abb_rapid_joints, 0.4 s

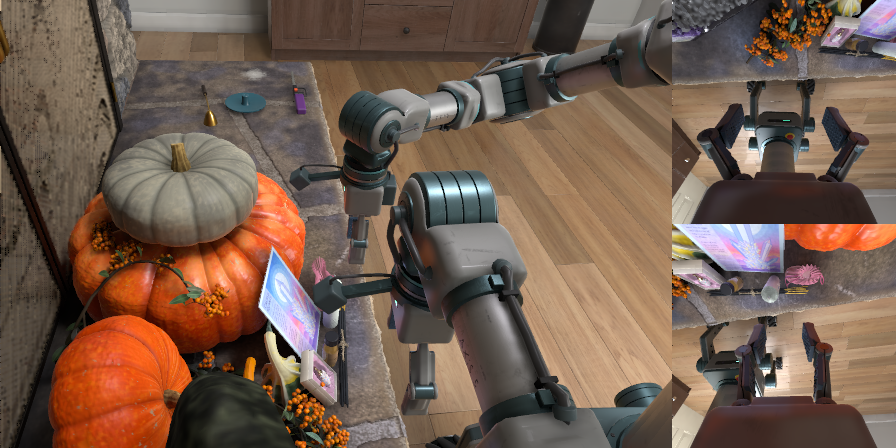R joints 43 47 -38 108 -126 100 -139, 475 -292 175, -1 0 -100, -4 -100 0, 47. L joints 82 16 -79 104 69 -98 84, 452 -12 253, 0 0 -100, 0 -100 0, 96. Torso joints 163. Base. Camera 582 313 737, -9 -75 -65, -100 5 7
T_ROB_R: MoveAbsJ [43.3,46.9,-37.7,107.8,-125.6,99.8,-138.8], vmax, fine, tool0;
T_ROB_R: g_MoveTo 47.4;
T_ROB_L: MoveAbsJ [81.5,16.2,-79.4,103.6,68.8,-98.5,83.7], vmax, fine, tool0;
T_ROB_L: g_MoveTo 96.0;
Set_torso [163.0];
Set_base [0.0,0.0,0.0];

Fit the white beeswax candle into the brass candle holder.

T_ROB_R: MoveAbsJ [46.1,41.5,-41.0,100.0,-129.0,97.2,-140.2], vmax, fine, tool0;
T_ROB_L: MoveAbsJ [81.5,16.1,-79.4,103.6,68.8,-98.5,83.8], vmax, fine, tool0;
Set_base [0.0,-0.1,0.0];
